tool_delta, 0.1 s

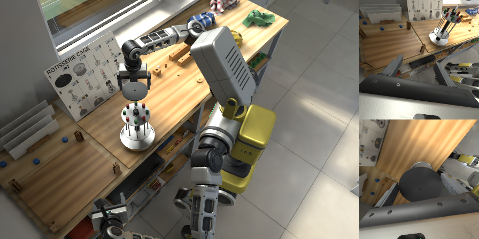R -131 973 862, 0 100 0, 100 0 9, 108. L -181 1024 372, -22 57 79, 96 0 27, 80. Base. Camera 1276, 5 81 58, 100 -7 0

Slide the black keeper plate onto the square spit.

R483500500500500500490 B500500500
